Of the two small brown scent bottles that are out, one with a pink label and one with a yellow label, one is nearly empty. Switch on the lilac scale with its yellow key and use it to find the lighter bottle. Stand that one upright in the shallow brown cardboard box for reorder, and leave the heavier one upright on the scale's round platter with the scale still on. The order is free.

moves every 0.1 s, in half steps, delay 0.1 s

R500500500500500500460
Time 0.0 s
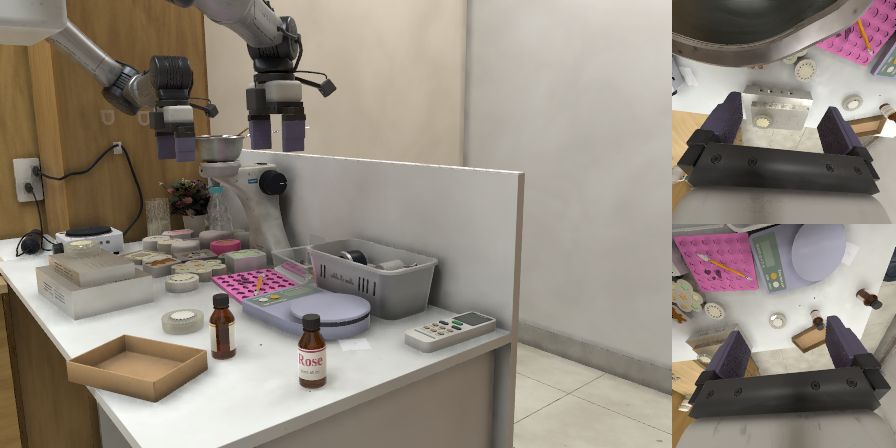C511 R473515506500600500562500421094e452453428 L411523569500600500561500421094e364483636

R499514504500500500460
R498536510500500500460
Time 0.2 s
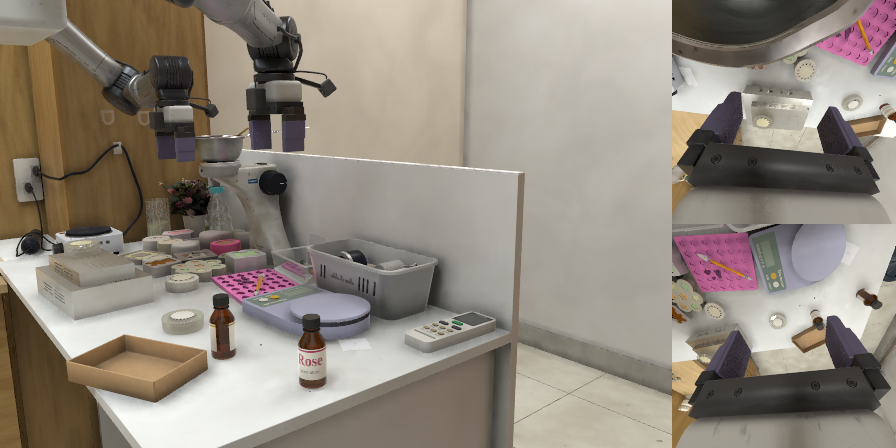C511 R473516506500600500562500421094e452454429 L411523569500600500561500421094e364483636

R496562518
R497582524500500500460
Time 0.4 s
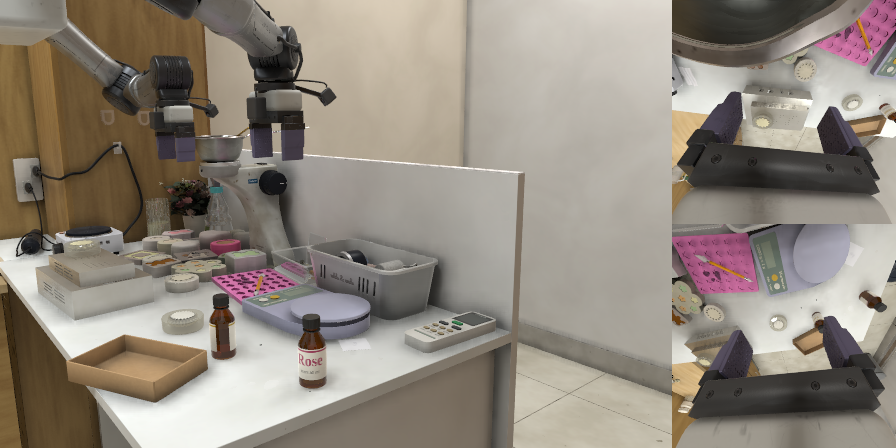C511 R473520507500600500562500421084e451456430 L411523569500600500561500421094e364483636

R497592526500500500460
R497594524500500500460
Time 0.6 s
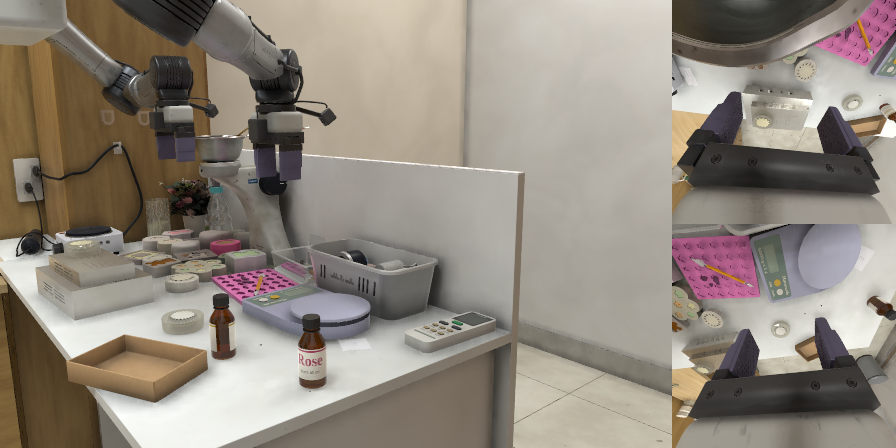C511 R472530510499600500562500421066e450463433 L411523569500600500561500421094e364483636

R497594522500500498460
R496596518500500498460
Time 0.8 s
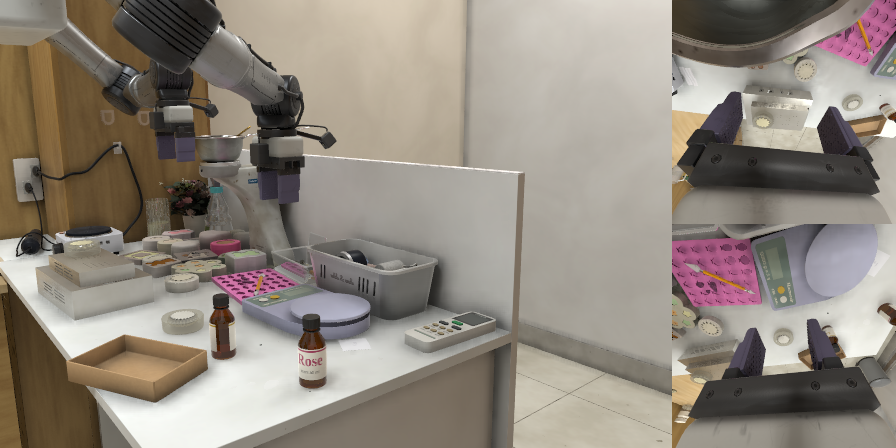C511 R472543513500600500562500421044e448474439 L411523569500600500561500421094e364483636

R497596516500500500460
R499596512500500500465
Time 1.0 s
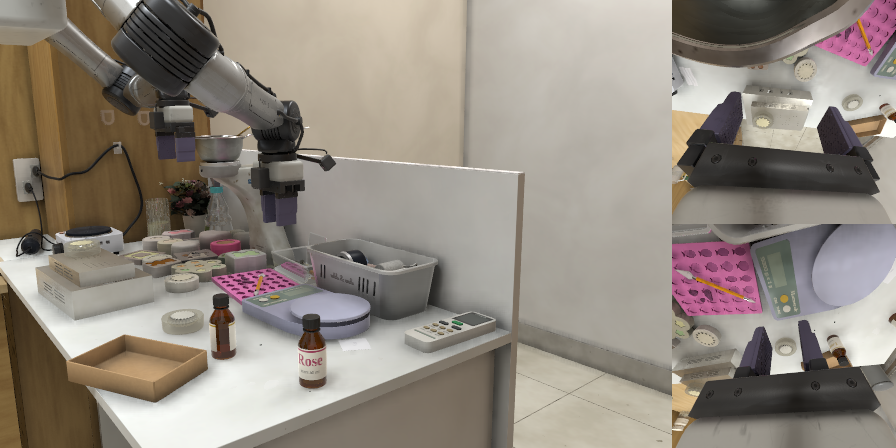C511 R472552514500600500562500421031e447477441 L411523569500600500561500421094e364483636

R500594510500500498500
R498592508
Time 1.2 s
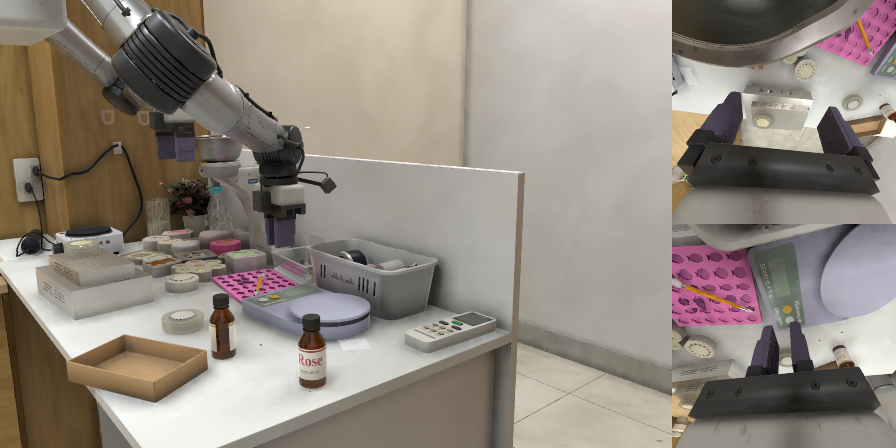C511 R472562516499600500562500421013e444483445 L411523569500600500561500421094e364483636

R497580503
R500558500
